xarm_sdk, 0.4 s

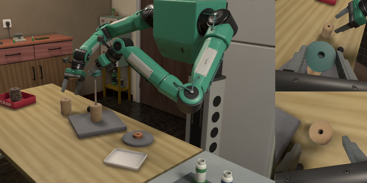R 571 -331 117, 49 25 -84, 45 -90 0, 82. L 540 -90 277, 33 -69 -64, -90 -44 1, 56. Base. Camera 1205 1216 659, -54 -78 -32, -82 57 0
right.set_servo_cartesian([571.1, -331.3, 116.5, -179.7, -33.2, 26.3])
right.set_gripper_position(632)
left.set_servo_cartesian([540.5, -89.5, 276.6, 179.4, -49.9, -63.4])
left.set_gripper_position(435)
base.move(0.0, 0.0, 0.0)

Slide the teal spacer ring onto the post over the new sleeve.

right.set_servo_cartesian([571.2, -331.5, 116.3, -179.7, -33.1, 26.3])
left.set_servo_cartesian([540.3, -89.6, 270.3, 179.3, -49.8, -63.4])
left.set_gripper_position(393)
base.move(0.1, -0.2, 0.0)
